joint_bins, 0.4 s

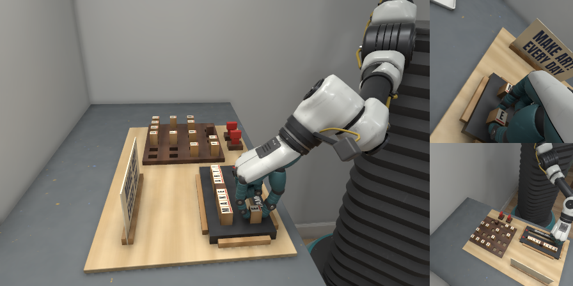R joints 32 -9 46 -43 -58 65, 593 -206 46, 0 -1 -100, 71 -71 1, 7, tips 15 31 124, 16 61 125, 7 45 63, -10 43 56, -22 42 51. Torso joints 448. Base. Camera 968 -14 387, -71 -54 -45, -62 79 3

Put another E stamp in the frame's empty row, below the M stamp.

129 128 126 128 129 129 20 127 120 130 127 136 131 128 128 128 128 128 128 128 128 128 128 128 128 128
